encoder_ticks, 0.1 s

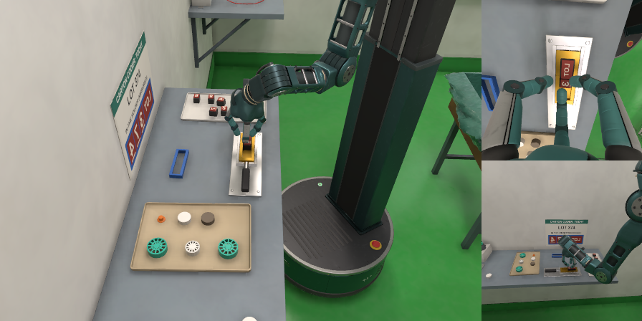R joints -14 6 107 -43 -96 -121, 434 -5 65, 0 -10 -99, -53 84 -8, 23, tips 0 -25 152, 20 12 152, -9 5 151. Torso joints 761. Base. Camera 886 803 857, -34 -63 -70, -88 48 0
1891,2118,3260,1554,954,675,23,0,-25,152,20,12,152,-9,5,151,761,0,0,2048

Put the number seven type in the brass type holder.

1963,2059,3339,1562,1065,591,29,0,-23,152,19,12,152,-20,11,152,761,0,0,2048
